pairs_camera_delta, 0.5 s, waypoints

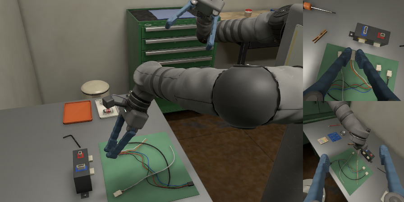R 113 -200 771, -46 80 -38, -88 -48 6, 124. L -119 150 765, -48 83 28, -37 -48 80, 10. Camera 661, 1 -86 -51

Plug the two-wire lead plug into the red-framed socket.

R: position x=+0 y=+0 z=+0 rotation rx=+0.1 ry=+0.0 rz=+0.0 | L: position x=-36 y=+1 z=+30 rotation rx=+4.7 ry=+9.9 rz=-9.3 grip=-5
